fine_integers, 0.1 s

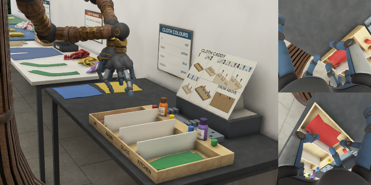R 500 -102 1007, -1 0 -100, 98 20 -1, 55, tips 0 -37 179, 139 0 161, 0 37 179, -140 0 161. L 492 92 1006, 0 0 -100, 98 20 0, 55, tips 0 37 179, 140 0 160, 0 -37 179, -139 0 161. Base. Camera 169 -1837 1521, 23 93 -29, 97 -23 3
49980,-10192,100677,-19813,-24305,38,5491,0,-3731,17908,13943,-16,16083,20,3719,17881,-13981,-1,16062,49248,9166,100595,19876,24328,-38,5502,0,3724,17867,14022,-25,16047,17,-3738,17862,-13861,-31,16128,0,0,0

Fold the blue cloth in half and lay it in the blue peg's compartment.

49946,-10216,100694,-19815,-24304,20,5459,0,-3719,17906,14017,-16,16023,20,3733,17877,-13936,-2,16088,49215,9147,100617,19878,24329,-20,5516,0,3750,17890,14010,-27,16041,17,-3678,17861,-14017,-33,15992,-1382,5414,390
